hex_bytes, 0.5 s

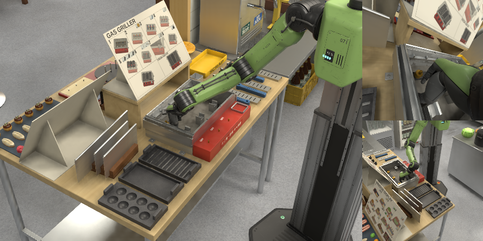R -32 1137 1473, 0 100 -1, -30 1 96, 18, tips 14 22 124, 15 65 124, 6 44 74, -10 40 66. Base. Camera 2008, 0 60 80, 100 0 0

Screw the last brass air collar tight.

91D98F8097A77F7611CA4800800800803834807800800800800800800800800803
